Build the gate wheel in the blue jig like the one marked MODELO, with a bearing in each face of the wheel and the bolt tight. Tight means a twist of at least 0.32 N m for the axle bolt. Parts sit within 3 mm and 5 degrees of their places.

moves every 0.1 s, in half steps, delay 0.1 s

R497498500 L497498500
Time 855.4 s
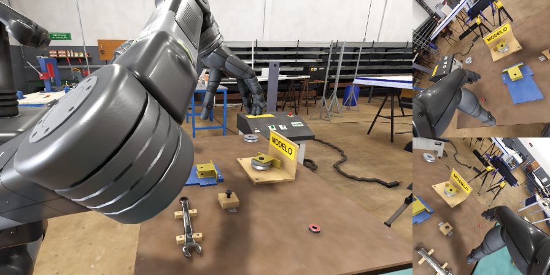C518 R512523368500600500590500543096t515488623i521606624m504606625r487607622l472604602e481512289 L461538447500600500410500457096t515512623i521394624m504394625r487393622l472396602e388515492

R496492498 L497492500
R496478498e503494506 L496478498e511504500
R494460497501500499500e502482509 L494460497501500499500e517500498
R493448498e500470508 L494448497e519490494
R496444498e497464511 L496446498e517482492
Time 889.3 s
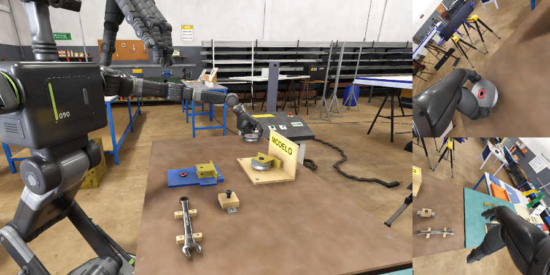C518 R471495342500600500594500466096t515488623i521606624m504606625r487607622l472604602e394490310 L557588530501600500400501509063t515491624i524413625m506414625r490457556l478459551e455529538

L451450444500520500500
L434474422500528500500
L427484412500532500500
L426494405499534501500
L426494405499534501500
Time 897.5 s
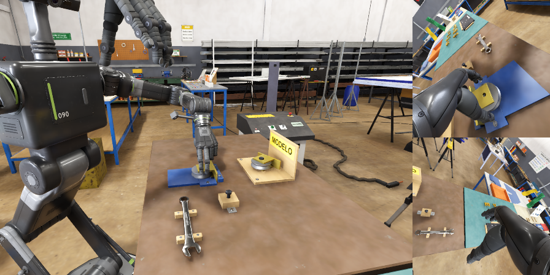C518 R470495342500600500594500466096t515488623i521606624m504606625r487607622l472604602e394490311 L494582431500600499481501598089t515505624i524401625m506402625r490460565l479461559e462533527

L499484501
hold
hold
hold
L497498500i499500500m500501500
Lt500502500i497498500m499512500
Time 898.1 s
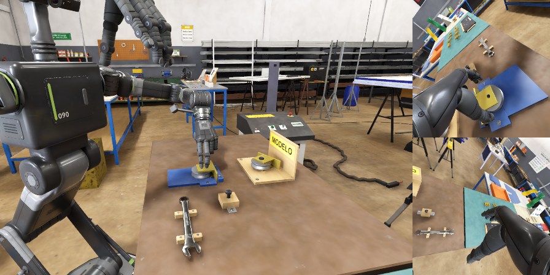C518 R470495342500600500594500466096t515488623i521606624m504606625r487607622l472604602e394490311 L494579431500600499481501598088t515505624i524401625m506402625r490460566l479461560e462532527

Lt500504500i494495500m499539485
Lt500506499i493494498m500551461
Lt500505499i494496499m501537454
Lm501515471
Li499499500m501503490
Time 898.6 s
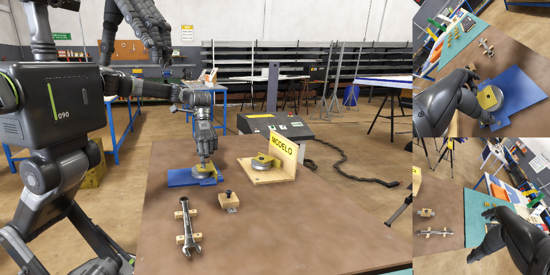C518 R470495342500600500594500466096t515488623i521606624m504606625r487607622l472604602e394490311 L494579431500600499481501598071t515511623i516395624m505454589r490460566l479461560e462532527

Lm500501494
Lm500500495
L502498493500496500500t500495502i500505502
L509498481500486500500t500489502i500511502
L515498470500478500500t500489501i500511501
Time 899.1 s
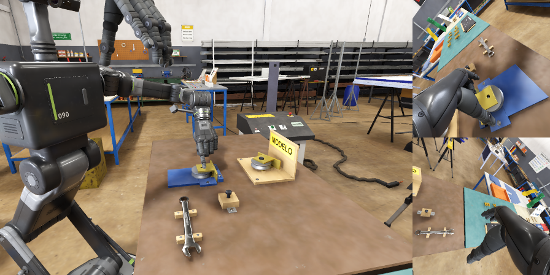C518 R470495342500600500594500466096t515488623i521606624m504606625r487607622l472604602e394490311 L494579431500600499480501598071t515511623i515395624m506456575r490460566l479461560e462532527

L516498464500476500500t500489500i500511498
L514498465500476500500t500491495i500511491
L513498467501474499500t500490489i500513484
L514498468500474497500t501488483i501511485
L516498467499476499500t501490486i501510491
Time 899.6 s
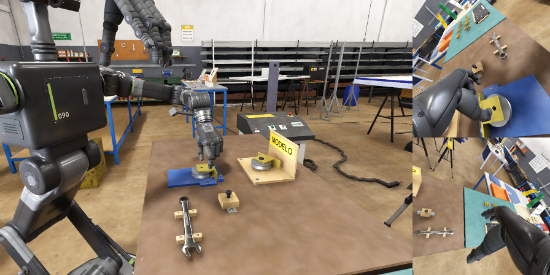C518 R470495342500600500594500466096t515488623i521606624m504606625r487607622l472604602e394490311 L498579422500600499461500592040t515492620i515418617m506456574r490460566l479461560e466534520

L516498467500476500500t501489492i502510497
L516498467500476500500t501490497i501505499
L516498467500474500500t500495499i500505500
L517498468500474500500i500504500
L516498467501476499500
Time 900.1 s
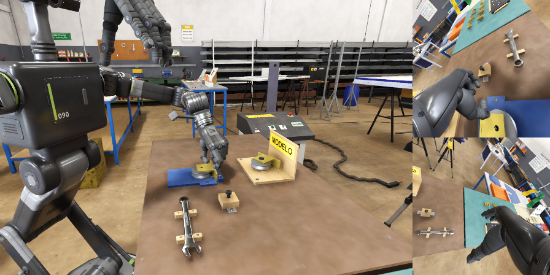C518 R470495342500600500594500466096t515488623i521606624m504606625r487607622l472604602e394490311 L503579414500600499442501581019t517477606i517430607m506456574r490460566l479461560e469535510

L516498467501476499500t500499500
L516498467500476500500t501496500
L515498470500476500500t500499500i500502500e510496455
L514498468500476497500t501492498i502509497m500500498r500500498l500500498
L516498467500476497500t500499500i500501500m501500500r500501500l500500499
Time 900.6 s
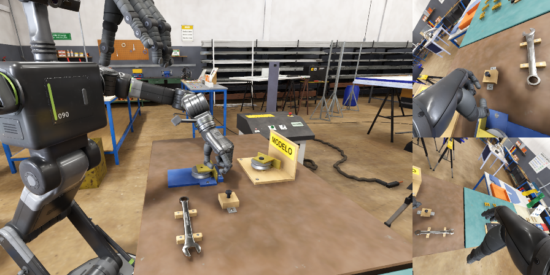C518 R470495342500600500594500466096t515488623i521606624m504606625r487607622l472604602e394490311 L507579405499600500426500567014t517474606i517434608m506457574r490460566l479461560e472536499

L516498467500474500500t500499501i499497501m500500501r500500501l500500501
L517496468500474500500t500502501m500500501r500500501l500500501
L514498468500476500500
L515498470501476499500
L515500470500476500500
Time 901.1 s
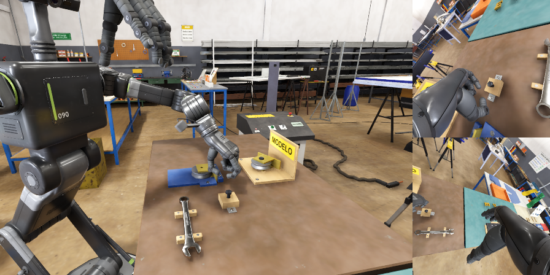C518 R470495342500600500594500466096t515488623i521606624m504606625r487607622l472604602e394490310 L511579396500600500413500549013t517473606i517433608m506457574r490460566l479461560e473536487

L514500471500478500500
L511508476500482500500
L506518486
L501522499500494497500
L500512503
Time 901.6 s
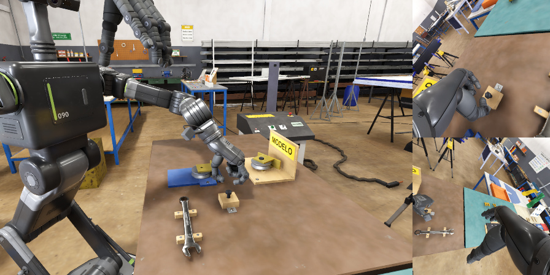C518 R470495342500600500594500466096t515488623i521606624m504606625r487607622l472604602e394490310 L515581389499600500406499534013t517473606i517433608m506457574r490460566l479461560e473537475

L497500503500500500500
hold
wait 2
L500498503
hold
L501498504
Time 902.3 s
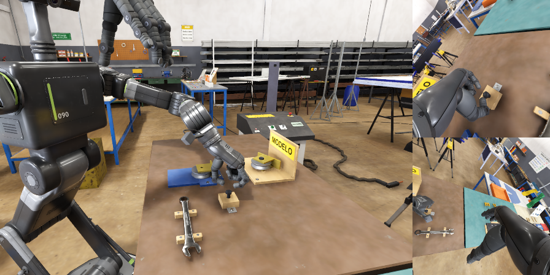C518 R470495342500600500594500466096t515488623i521606624m504606625r487607622l472604602e394490310 L515583389500600501406499533013t517473606i517433608m506457574r490460566l479461560e472538475

hold
hold
hold
L497508503499500499500
L497520503
L499524501
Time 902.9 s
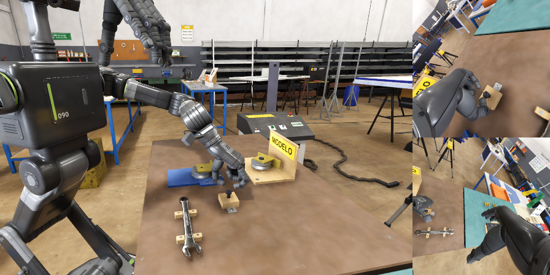C518 R470495342500600500594500466096t515488623i521606624m504606625r487607622l472604602e394490310 L515584390500600500406500533013t517473606i517433608m506457574r490460566l479461560e472538475

L499520501
L499512501
hold
hold
Lt500497500i500503500
Lt501495500i501505500
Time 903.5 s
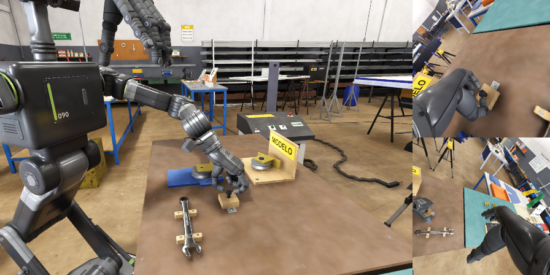C518 R470495342500600500594500466096t515488623i521606624m504606625r487607622l472604602e394490310 L515588389500600500406500533013t517473606i517433608m506457574r490460566l479461560e472540475

Lt500496500i501505500
Lt500497500i501506500
Li501505500
Lt500499500i500505500
Lt500501499i500502498
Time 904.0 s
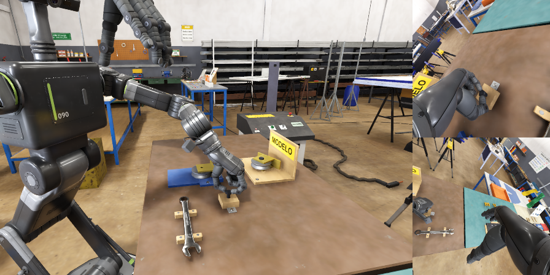C518 R470495342500600500594500466096t515488623i521606624m504606625r487607622l472604602e394490310 L515588389500600500406500533005t517468607i519440609m506457574r490460566l479461560e472540475

Lt501497498i501504497m500500498r500500498l500500498
Lt501493496i501506496m500500497r500500497l501500497
Lm500500497r500500497
Lt500492496i501509496m500500497r500500497l501499497
Lm500500497r500500497
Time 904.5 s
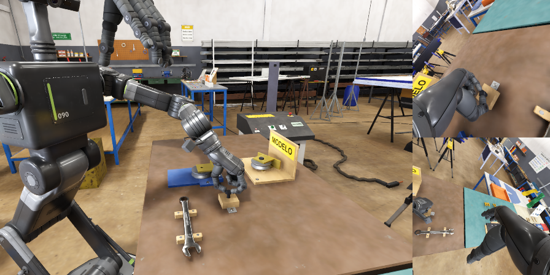C518 R470495342500600500594500466096t515488623i521606624m504606625r487607622l472604602e394490310 L515588389500600500406500533005t518468606i518440608m506457571r490460563l479461557e472540475

Lm500500497r500500497l500500498
Lt500493496m500500497r500500497l500500498
hold
Lm500500497r500499497l500499498
L497490503
L497472503e506482500
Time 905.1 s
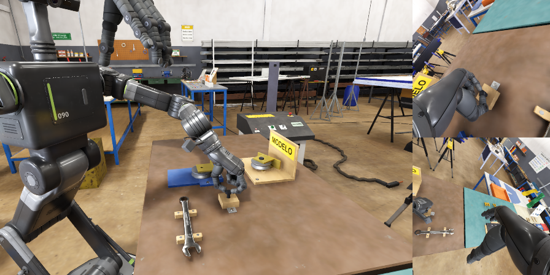C518 R470495342500600500594500466096t515488623i521606624m504606625r487607622l472604602e394490310 L515588389500600500406500533005t518468607i518440608m506457566r490460559l479460553e472540475

L498456504500498500500m500499498r499499499l500499499e508474503
L495450510500494500500
L488458525500486500500
L477470543500474500500m500499499r500499499l500500499
L469482558500466500500
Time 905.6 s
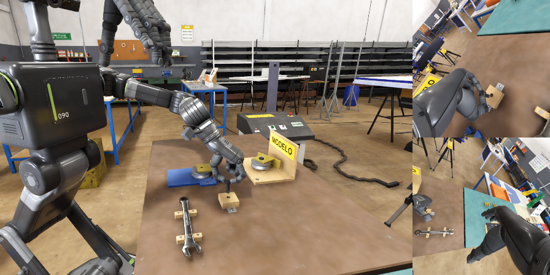C518 R470495342500600500594500466096t515488623i521606624m504606625r487607622l472604602e394490311 L514579391500600500404500529005t518468607i518440608m506456563r490459557l478458552e473536477

L467486565500462500500
L467488565500462500500
L469488564500462500500
L467490565501462501500
L466488564501462501500e499500525
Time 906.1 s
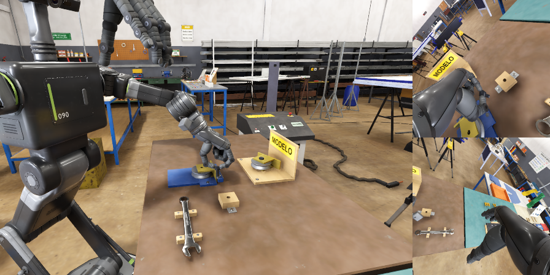C518 R470495342500600500594500466096t515488623i521606624m504606625r487607622l472604602e394490311 L506576406501600499400501498006t518468607i518440608m506455563r490458556l478459551e473537485

L466488564501462501500e502490526
L466488564501462501500e504476529
L467488565501462501500e506466530
L467488565500462500500e506460527
L471496557501466501500e505468526
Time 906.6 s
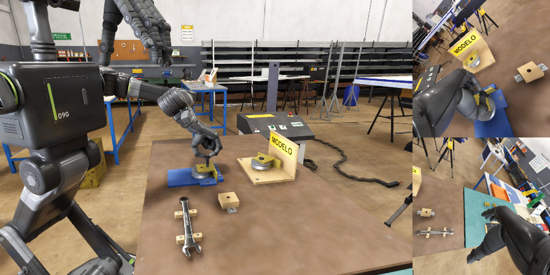C518 R470495342500600500594500466096t515488623i521606624m504606625r487607622l472604602e394490310 L498573422500600500406500466006t518468607i518441608m506455563r490458556l478459551e474534492

L475510544501472501500e502480517
L485514528501482501500e501488510
L492508512
hold
hold
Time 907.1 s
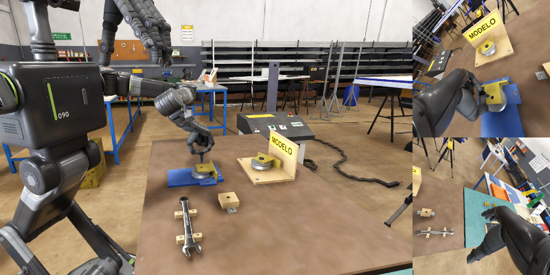C518 R470495342500600500594500466096t515488623i521606624m504606625r487607622l472604602e394490310 L494575432500600500415500447006t518468607i518441608m506455563r490458556l478459551e474529497

L499498501
hold
L497498500
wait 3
L499510501494500500500t499490494i502511494r500499500e500494508
L500522503492500500500t500489494e499490514
L501526504i502512494e500490511
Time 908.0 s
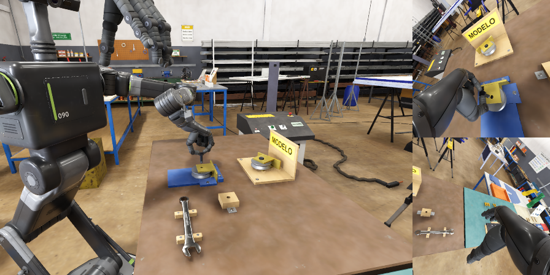C518 R470495342500600500594500466096t515488623i521606624m504606625r487607622l472604602e394490310 L493576431500600498415499447005t517468607i518440608m506455563r490457556l478459551e474528498

L500522503497500500500e501492504
L499518501e501492501
L499516501e501494499
L499516501e500500497
L499520501e499508496
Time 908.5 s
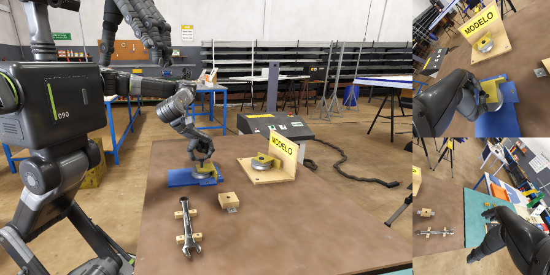C518 R470495342500600500594500466096t515488623i521606624m504606625r487607622l472604602e394490311 L494581431500600496415498447005t517468607i518441609m506455563r490457556l478459551e474526498

L499522501503500500500e500504492
L497520500507500499500e504496483
L497512500
L497504500503500500500
hold
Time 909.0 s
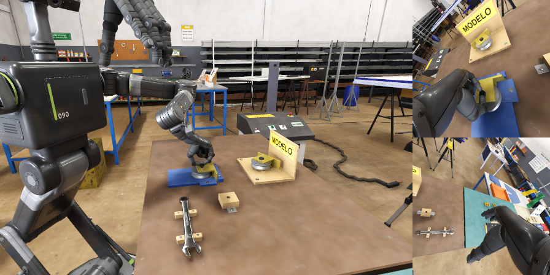C518 R470495342500600500594500466096t515488623i521606624m504606625r487607622l472604602e394490311 L494586431501600499415500447005t517468607i518440609m506455563r490457556l478459551e475526496

hold
L499502501500542500500i503512493
L500502500500586500500i503513493e488476570
L500502503500610500500
L500500500500612500500
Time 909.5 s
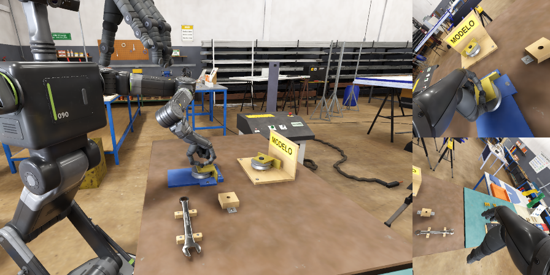C518 R470495342500600500594500466096t515488623i521606624m504606625r487607622l472604602e394490311 L494586431500600500400500491005t517468606i521441609m506455563r490457556l478459551e473523507

L500500500500614500500e468476592
L499500499499610501500
L497502500499602501500e473468560
L497502500500594500500
L497502500500586500500e491464519
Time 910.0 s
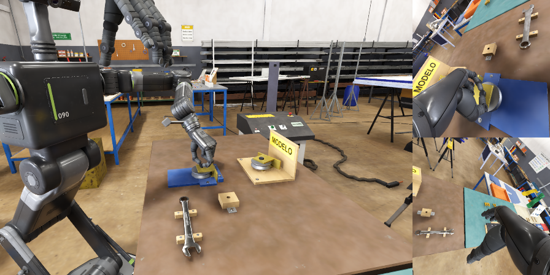C518 R470495342500600500594500466096t515488623i521606624m504606625r487607622l472604602e394490311 L495586431499600500426500567005t517467607i521441609m506455563r490457556l478459551e467517523

L497502500499574501500
L497502500499566501500
L497502500499564499500
L497500500499566499500e506508489
L497500500500568500500t502489494
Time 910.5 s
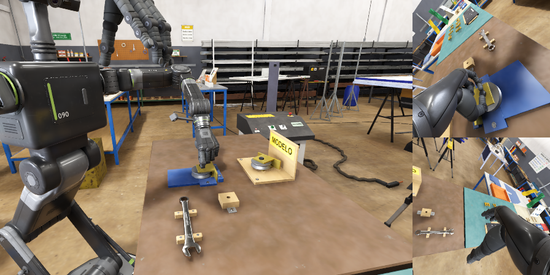C518 R470495342500600500594500466096t515488623i521606624m504606625r487607622l472604602e394490310 L495586430500600500479500598005t517467607i521441609m506455563r490457556l478459551e467512524

L497500500500568500500
L497500500499578501500
L497500500499596501500e522534444
L496500498499608501500
L496502498499612499500e531518404
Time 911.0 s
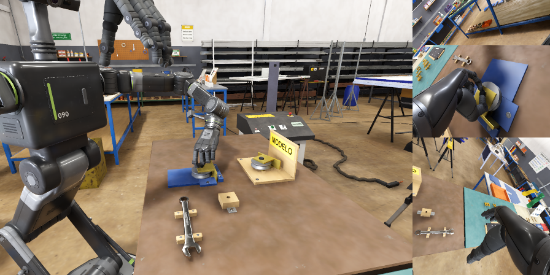C518 R470495342500600500594500466096t515488623i521606624m504606625r487607622l472604602e394490310 L495586430500600501547500588005t518467607i521441609m506455563r490457556l478459551e470519516

L494502500500612500500
L494502500500612500500
L496502501500612500500e515502394
L496502501500612500500t502489495
L497500503501584501500t501495498i499506497
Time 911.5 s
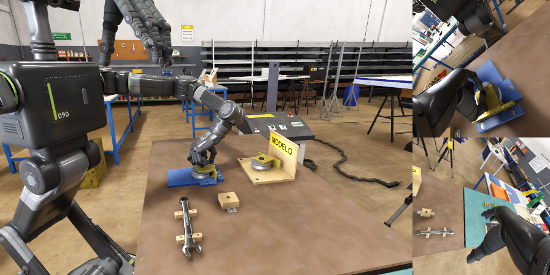C518 R470495342500600500594500466096t515488623i521606624m504606625r487607622l472604602e394490311 L494586430500600500599500511005t518467607i521441609m506455563r490457556l478459551e476522492

L499500501501544501500t500501500i500501500
L500502500500488500500i500499500e500498503
L501502501500436497500t500502500i501498500
L503500503501402499500t499503500i500497500
L501498504500392500500t500503500i501496500e492502594
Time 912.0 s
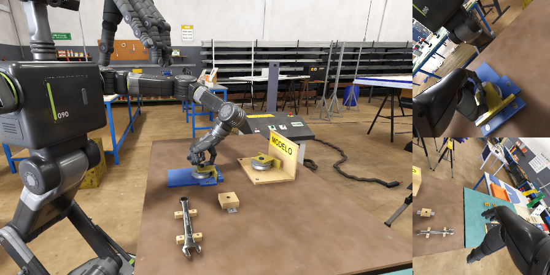C518 R470495342500600500594500466096t515488623i521606624m504606625r487607622l472604602e394490310 L494586430500600501599500510007t518469607i521439609m506455563r490457556l478459551e476521486

L501498504500390500500i500497500
L501496504499388499500t500499500i500497500m500500501r500500501l500500501e478490604
L500496503497390500500t500499500i498499500m500501505r500501502l500501504
L500496503497390500500m500502507r500502506l500501503e471478589
L500498503497398500500i498501499m500502508r500501504l501502505
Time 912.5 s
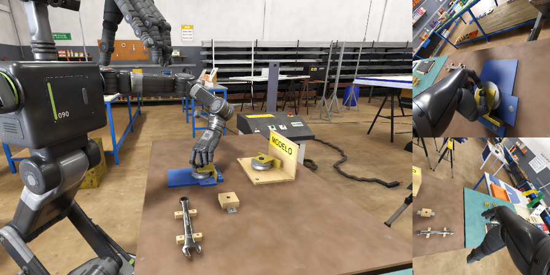C518 R470495342500600500594500466096t515488623i521606624m504606625r487607622l472604602e394490310 L495587430500600501550499587010t518470607i520435609m506456566r490458558l478459553e472520511

L499496501499410499500i498501499m500500506r500503504l501500503e479456549
L499496501499422499500m500500504r500502503l500500503
L499496501499430499500r500501503l500500502e492446512
L497498503499438501500
L496496501499442501500e494488508
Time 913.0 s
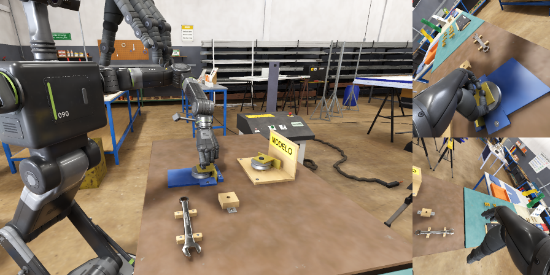C518 R470495342500600500594500466096t515488623i521606624m504606625r487607622l472604602e394490310 L495587431500600501480499598009t518470607i518436608m506457573r490461564l478460558e467510522

L496496501500442500500m500500501r500499501l501500501
L497498503501436499500r500499501
L499496501501430499500
L499498501499424499500r500500501l500501501
L499498501499412499500
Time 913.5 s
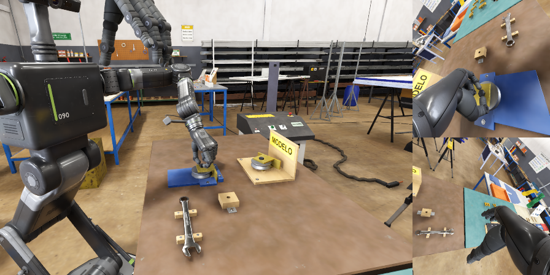C518 R470495342500600500594500466096t515488623i521606624m504606625r487607622l472604602e395490311 L494586431499600501432499573009t518470607i518436608m506457574r490460566l479460559e467510523

L499498501499400499500e525524444
L497498500501392499500
L497498500501390499500
L496500501503390500500e528522404
L494498500501392501500t500498500i500502500
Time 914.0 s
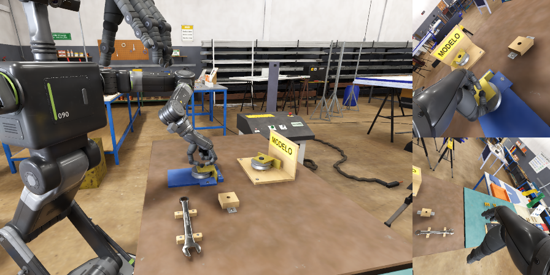C518 R470495342500600500594500466096t515488623i521606624m504606625r487607622l472604602e394490311 L494586431500600499401500484009t518470607i518436608m506457574r490460566l479461560e474518505

L494498500501390501500t500497500i500505500e517512403
L493500501501396501500t500500499i500505500e513486407
L496498501503428500500i500505500e507474431
L496496501503468500500t500499499i500502499
Lt500496499i501503498m500500498r500500498l500499498
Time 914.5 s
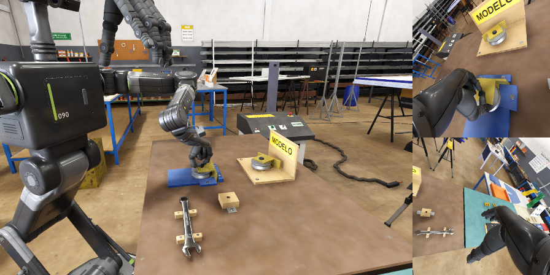C518 R470495342500600500594500466096t515488623i521606624m504606625r487607622l472604602e394490311 L494586431501600500435500424006t518469606i518440609m506457574r490460566l479461560e476517487

Lt500495499i501505497m500500497r500500497
Lt500495498m500500497r500500497l501500497
Lt500495498i501506497m500500497r500500497l501500498
Lt500494498i501507497m500500497l500500498
L499500501500522500500t500493497i501508496m500500497r500499498l500500498
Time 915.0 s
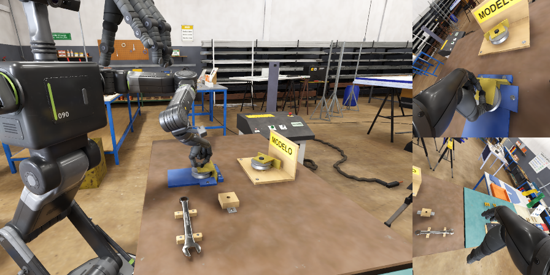C518 R470495342500600500594500466096t515488623i521606624m504606625r487607622l472604602e394490310 L494586431501600500435500424004t518467606i518440608m507457570r490460562l479461557e476517487

L500500503500566500500m500500497r500499498l500499498
L500500503499602501500t501492496i502509495r500499498e493470572
L500500503500616500500
L501500501500620500500t501491496i502510495m500499498r499499498l500499498e479474598
L501500501500620500500
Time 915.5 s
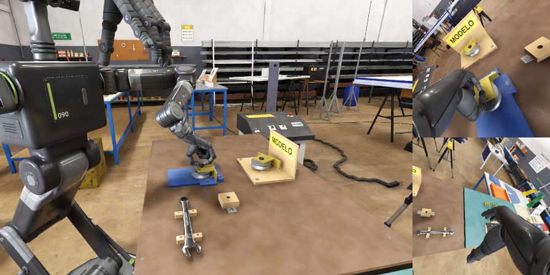C518 R470495342500600500594500466096t515488623i521606624m504606625r487607622l472604602e394490310 L494586431500600500401500483004t518467606i518440608m507457567r490459560l479459554e475512499

L500500500500618500500t501490495i502511494m500499498r500499498e468480595
L500500500500614500500
Re501500501 L500500500499604501500t501489494i502512493m500499498r500499498l500500499e477468549
L499500499499580501500e486460518
L499500499497558500500
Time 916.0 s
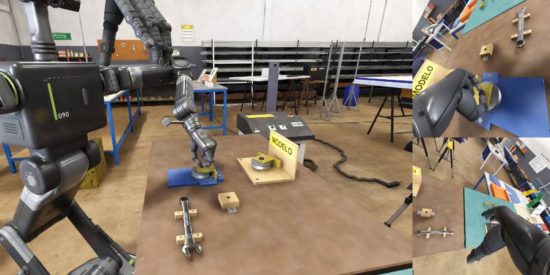C518 R470495342500600500594500466096t515488623i521606624m504606625r487607622l472604602e394490311 L494586431499600500430499572005t518467606i518440608m507455564r490457557l478459552e468506520

L497500500499546499500
L497500500500544500500
L500500500500544500500
L500500500500546500500e503508497
L499500499500546500500
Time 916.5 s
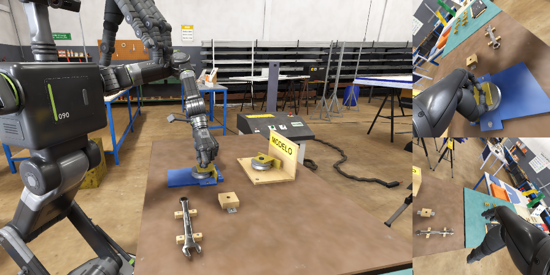C518 R470495342500600500594500466096t515488623i521606624m504606625r487607622l472604602e394490311 L495586431500600500465500594005t518467606i518440608m507455563r490457556l478459552e468498518

Re499500499 L499500499500546500500e502568520
L499500499500546500500
L499500499500548500500e504564502
L499500499500564500500
L499500499499584501500e517548463
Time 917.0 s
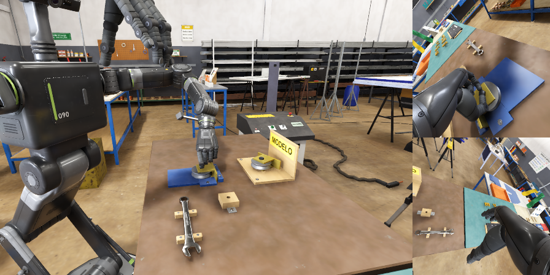C518 R470495342500600500594500466096t515488623i521606624m504606625r487607622l472604602e394490311 L495586431500600501506499600005t519467606i518440608m507455563r490457556l478459552e468511520

L497500497499600501500
L496500498500612500500e529526414
L496500498500618500500
L496500498500622500500e525510385
L494500500500622500500
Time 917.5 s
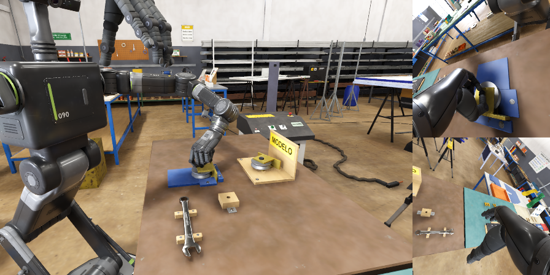C518 R471495342500600500594500466096t515488623i521606624m504606625r487607622l472604602e394490311 L494586430500600500583500556005t519467606i518440608m507455563r490457556l478459552e474520504

L494500500501622499500e511498387
L496500501503600500500t499493497i501507497
L496498501503558500500t500499500i500501500
L499500501501502499500t500501500i500499500
L500500500501446499500t500502500i500498500e500502535
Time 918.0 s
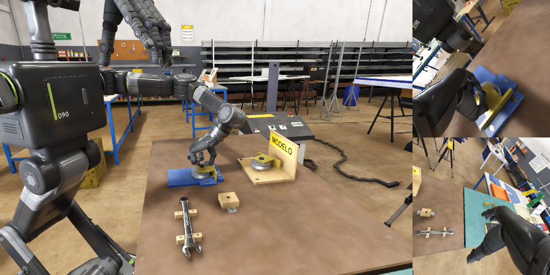C518 R470495342500600500594500466096t515488623i521606624m504606625r487607622l472604602e394490310 L494586430499600500599500483006t519468606i518440608m507455563r490457556l478459552e476520483

L503500503501408499500t500503500i500497500
L503498506500394500500e493500590
L503496506500388500500
L501496504500388500500
L501498504500390500500t499499500i499499500m500501504r500501502l500500502e473486601
